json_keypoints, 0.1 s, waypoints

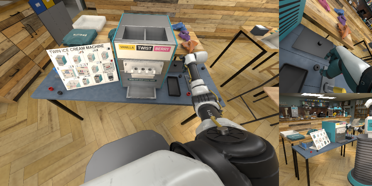R 546 -614 811, 0 0 -100, 84 -54 0, 24, tips 15 19 124, 15 74 125, 6 43 74, -10 40 66, -21 39 59. Base. Head -20 52. Camera 105 -31 1364, 51 -21 -84, -34 -94 3
{"arm": {"points": [546.4, -613.6, 930.5, 527.4, -601.7, 810.6, 564.8, -625.4, 810.5], "thumb": [14.9, 19.4, 124.3], "index": [15.2, 74.3, 125.5], "middle": [5.9, 42.9, 74.0], "ring": [-9.8, 40.3, 65.6], "little": [-21.3, 38.6, 59.5]}, "base": [0.0, 0.0, 0.000], "head": [-0.349, 0.902]}

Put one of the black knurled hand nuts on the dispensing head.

{"arm": {"points": [544.2, -613.7, 917.3, 524.8, -601.5, 797.4, 562.9, -625.6, 797.2], "thumb": [14.9, 18.9, 123.8], "index": [15.0, 74.3, 125.5], "middle": [5.9, 43.1, 74.1], "ring": [-9.9, 40.3, 65.4], "little": [-20.7, 39.1, 58.5]}, "base": [0.0, -0.4, 0.000], "head": [-0.360, 0.901]}
